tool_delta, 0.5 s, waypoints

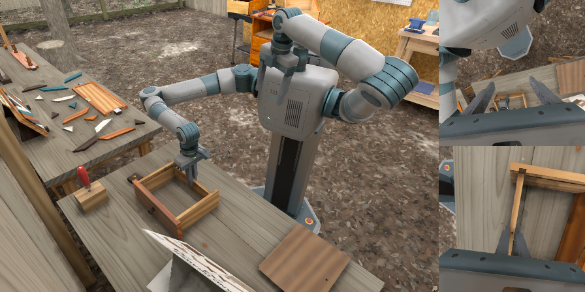R -117 862 842, 0 100 0, -72 0 -69, 12. L 179 477 908, -9 99 11, 60 14 -79, 97. Base. Camera 911, 0 62 79, 100 0 0

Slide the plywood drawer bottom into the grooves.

R500500501500500499523 L499500500 B500501500
